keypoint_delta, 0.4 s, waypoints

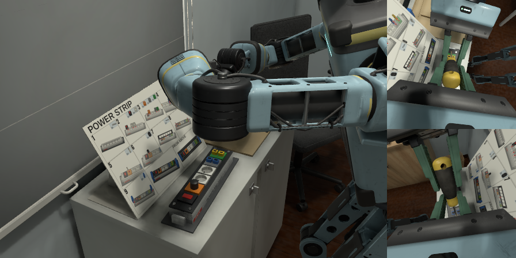R 33 535 964, -36 62 -69, -89 0 46, 27. L 22 505 942, 26 82 51, 88 1 -47, 33. Base. Camera 753, -1 51 86, 100 2 0

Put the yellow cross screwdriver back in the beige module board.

R500500500477499512525499487 L500500500519500490480499510 B500500500
